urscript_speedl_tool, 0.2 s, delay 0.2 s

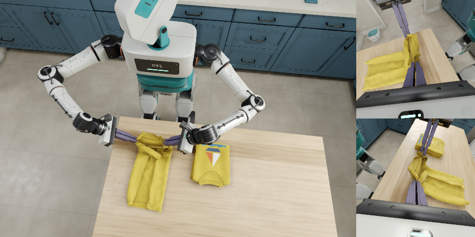R -214 1042 342, 68 73 -6, 1 -9 -100, 3. L -54 1040 327, -67 74 10, 23 8 97, 4. Base. Camera 1155, 0 92 40, 100 0 0

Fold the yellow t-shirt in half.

speedl(in_tool([0.009, 0.066, -0.009, -0.03, 0.12, 0.61]), a=5) # right
rq_move(255) # right
speedl(in_tool([0.003, -0.065, -0.009, 0.05, 0.18, -0.58]), a=5) # left
rq_move(255) # left
set_base([0.000, 0.000, 0.00])
